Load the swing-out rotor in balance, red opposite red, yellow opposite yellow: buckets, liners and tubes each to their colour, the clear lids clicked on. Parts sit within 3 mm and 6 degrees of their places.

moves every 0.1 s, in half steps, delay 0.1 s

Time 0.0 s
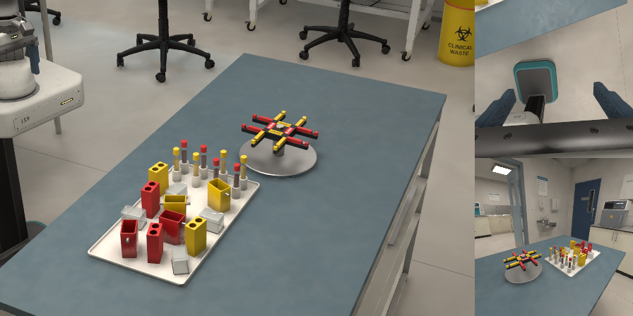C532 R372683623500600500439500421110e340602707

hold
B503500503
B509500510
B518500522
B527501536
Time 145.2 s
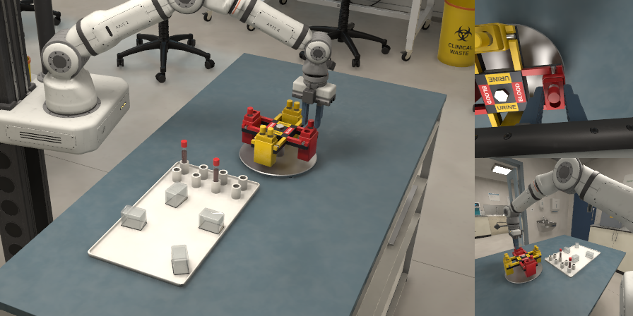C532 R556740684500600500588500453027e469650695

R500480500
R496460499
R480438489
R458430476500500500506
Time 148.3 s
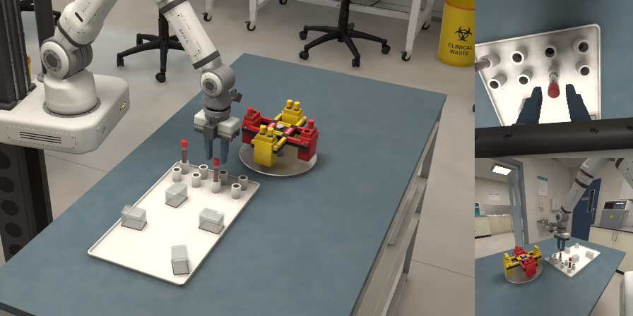C532 R490748644500600500588500453033e435621676

hold
R500502500
hold
R500500500500500500480
hold
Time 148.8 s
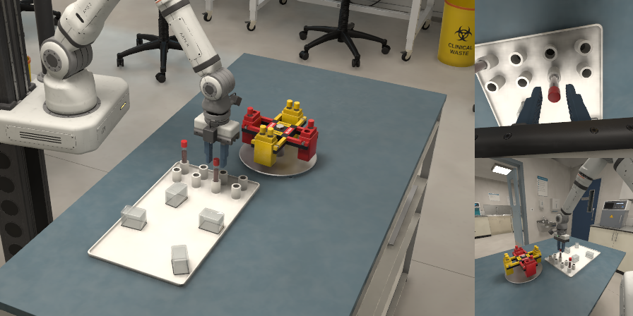C532 R490750645500600500588500453033e437622675

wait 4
R500500500500500500496
hold
hold
hold
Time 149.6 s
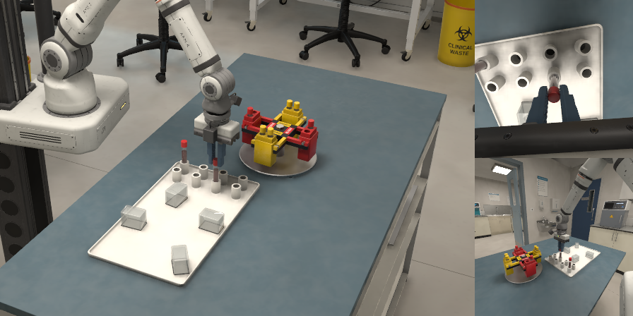C532 R490750645500600500588500453016e437622675

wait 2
R500482500
R500460500
R500428500
R502406507
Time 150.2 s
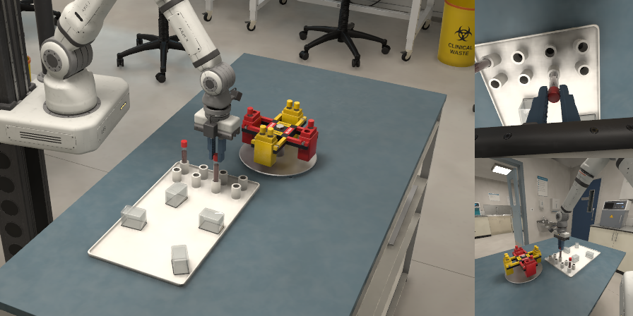C532 R490745645500600500588500453016e435620676

R512400530
R523408557
R534424576
R538436587
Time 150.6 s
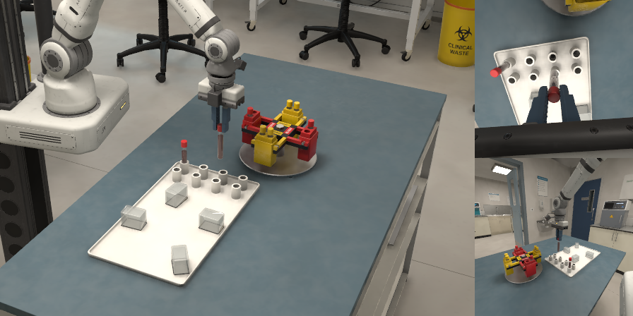C532 R493725653500600499588499453016e426613684

R540446594
R542452598
R542458601
R542464601
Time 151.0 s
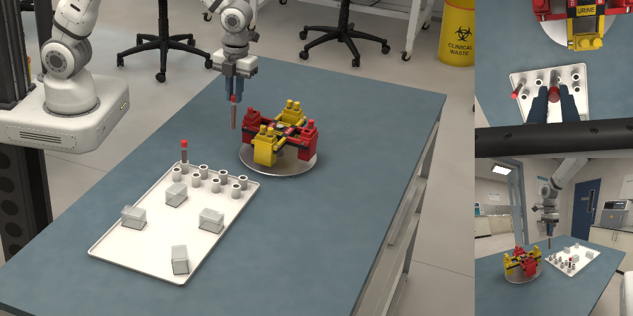C532 R502714672500600499588500453016e424610693

R543470603
R544476605
R544488602
R540502594501502498500
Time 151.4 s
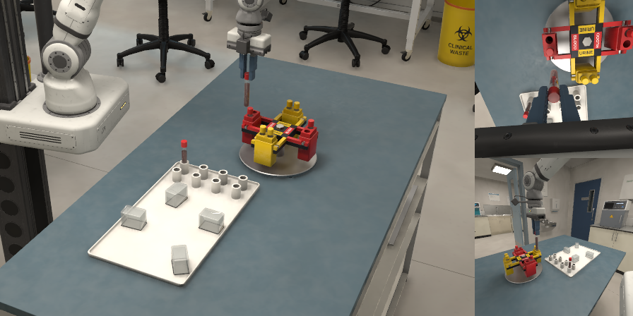C532 R511708694500600499588500453016e426611701

R527528565
R515546533
R504546508
R500532500
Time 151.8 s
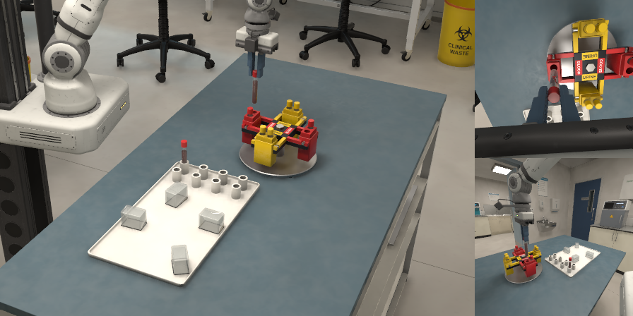C532 R516715705500600500588500453016e432614706

R498518499500500500500
R498508499
hold
R500500500
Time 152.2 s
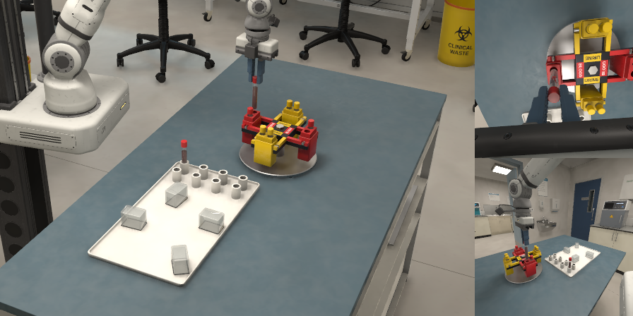C532 R516718705500600500588500453016e434615706

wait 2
R499506502
R499514502
R499518502
R500522500
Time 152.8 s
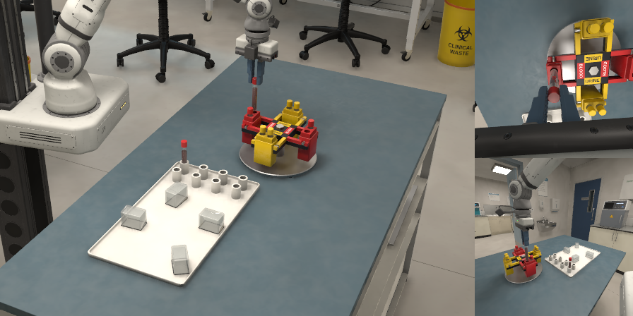C532 R516719705500600500588500453016e435615706

R498538499
R498556499
R500570500
R500572500
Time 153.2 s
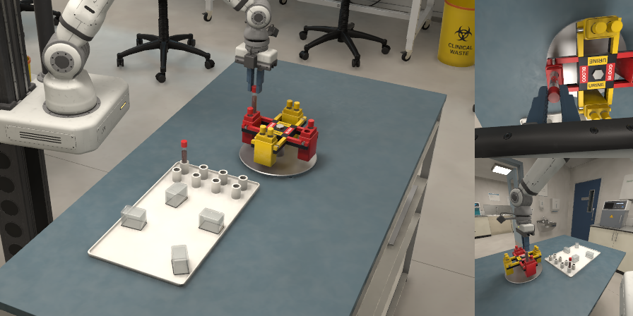C532 R516727705500600500588500453016e438617706

R500558500
R498538499
R500518500
R500506500
